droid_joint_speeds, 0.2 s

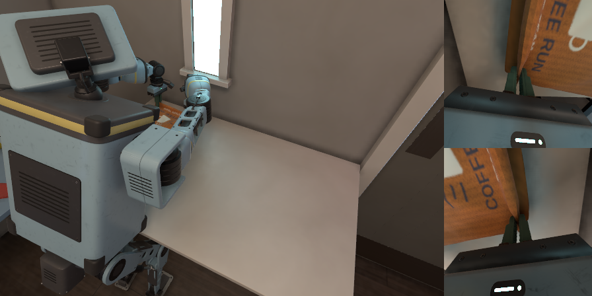R joints 108 -3 -97 33 -84 85 -48, 628 -45 82, -10 2 -99, 99 -12 -10, 7. L joints 109 12 -99 38 97 -85 -71, 651 185 82, -11 1 -99, -99 13 11, 8. Torso joints 425. Base. Camera -306 -545 887, 68 23 -70, 37 -93 5

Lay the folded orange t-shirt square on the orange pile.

[-0.01, -0.10, 0.02, -0.20, 0.02, 0.05, -0.11, 0.83, 0.00, -0.06, 0.02, -0.15, 0.02, -0.07, -0.10, 0.84, 0.001, 0.000, 0.000, 0.00]
